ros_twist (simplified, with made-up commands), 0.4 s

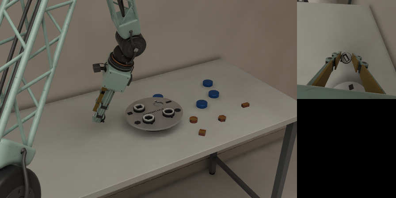R 730 48 108, 4 46 -89, 96 22 16, 48. Base. Camera -280 -337 787, 85 15 -51, 15 -99 -4

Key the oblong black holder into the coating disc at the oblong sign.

twist: {linear: {x: 0.099, y: -0.104, z: 0.046}, angular: {x: -0.39, y: -0.51, z: 1.63}}
gripper: {position: 0.044}
cmd_vel: {linear: {x: 0.000, y: 0.000}, angular: {z: 0.000}}
